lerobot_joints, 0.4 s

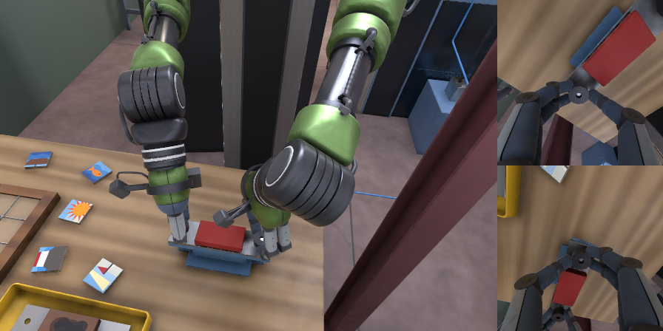R joints -1 -8 95 9 -48 167, 480 -202 77, 0 0 -100, -98 -19 0, 20, tips 0 -19 144, 12 17 146, -12 19 146. L joints -27 34 38 30 -99 48, 510 -60 77, 0 0 -100, -92 -39 0, 21, tips 0 19 144, 12 -18 146, -12 -20 146. Torso joints 841. Base. Camera 788 -119 558, -68 7 -73, 7 100 4
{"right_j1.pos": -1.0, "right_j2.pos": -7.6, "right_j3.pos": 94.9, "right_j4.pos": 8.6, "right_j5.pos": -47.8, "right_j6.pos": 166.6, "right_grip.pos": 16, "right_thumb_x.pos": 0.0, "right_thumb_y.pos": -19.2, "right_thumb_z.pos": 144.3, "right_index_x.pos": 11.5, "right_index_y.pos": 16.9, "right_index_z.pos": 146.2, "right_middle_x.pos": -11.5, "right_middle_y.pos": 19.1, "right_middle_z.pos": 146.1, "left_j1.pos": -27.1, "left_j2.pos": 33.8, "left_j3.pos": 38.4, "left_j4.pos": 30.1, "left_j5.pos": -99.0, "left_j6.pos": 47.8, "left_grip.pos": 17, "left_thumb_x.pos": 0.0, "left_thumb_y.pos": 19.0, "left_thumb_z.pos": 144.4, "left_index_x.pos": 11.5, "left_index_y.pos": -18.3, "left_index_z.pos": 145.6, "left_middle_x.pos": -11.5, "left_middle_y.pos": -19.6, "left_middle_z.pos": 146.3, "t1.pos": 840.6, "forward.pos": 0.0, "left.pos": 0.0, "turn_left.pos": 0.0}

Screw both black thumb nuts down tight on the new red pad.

{"right_j1.pos": 1.5, "right_j2.pos": -6.9, "right_j3.pos": 94.2, "right_j4.pos": 20.1, "right_j5.pos": -51.7, "right_j6.pos": 147.8, "right_grip.pos": 19, "right_thumb_x.pos": 0.0, "right_thumb_y.pos": -21.4, "right_thumb_z.pos": 144.5, "right_index_x.pos": 11.5, "right_index_y.pos": 19.5, "right_index_z.pos": 146.3, "right_middle_x.pos": -11.5, "right_middle_y.pos": 21.6, "right_middle_z.pos": 146.3, "left_j1.pos": -26.4, "left_j2.pos": 29.8, "left_j3.pos": 45.3, "left_j4.pos": 34.4, "left_j5.pos": -95.2, "left_j6.pos": 58.8, "left_grip.pos": 19, "left_thumb_x.pos": 0.0, "left_thumb_y.pos": 21.5, "left_thumb_z.pos": 144.7, "left_index_x.pos": 11.5, "left_index_y.pos": -20.5, "left_index_z.pos": 146.0, "left_middle_x.pos": -11.5, "left_middle_y.pos": -21.9, "left_middle_z.pos": 146.5, "t1.pos": 840.7, "forward.pos": 0.2, "left.pos": 0.1, "turn_left.pos": 0.0}
